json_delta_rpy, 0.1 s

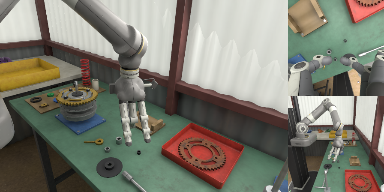R 491 -125 859, -1 1 -100, -39 -92 0, 21, tips 0 -23 158, 30 123 159, 0 21 160, -30 123 159. Base. Camera 140 -581 1243, 61 66 -44, 75 -66 5

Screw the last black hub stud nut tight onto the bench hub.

{"arm": {"position": {"x": 3.1, "y": -15.1, "z": -15.4}, "rotation": {"roll": -0.2, "pitch": 0.1, "yaw": 4.0}}}
